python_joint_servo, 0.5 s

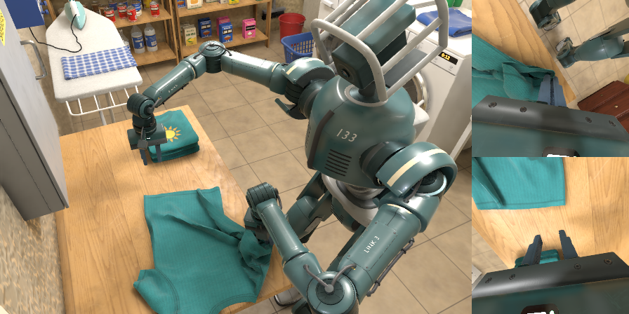R joints 97 57 -104 85 -85 82 -56, 509 -357 132, 1 1 -100, 99 -11 1, 35. L joints 77 23 -97 118 -96 84 -41, 283 33 54, -18 0 -98, -68 72 13, 3. Torso joints 382. Base. Camera 622 536 928, -31 -67 -68, -91 42 0
right.servo_j([1.696, 0.996, -1.807, 1.491, -1.490, 1.436, -0.974])
right.gripper.move(0.035)
left.servo_j([1.340, 0.404, -1.684, 2.060, -1.671, 1.474, -0.711])
left.gripper.move(0.003)
torso.move(0.382)
base.move(0.000, 0.000, 0.000)

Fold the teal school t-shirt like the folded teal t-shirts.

left.servo_j([1.320, 0.407, -1.706, 2.080, -1.699, 1.459, -0.734])
left.gripper.move(0.005)
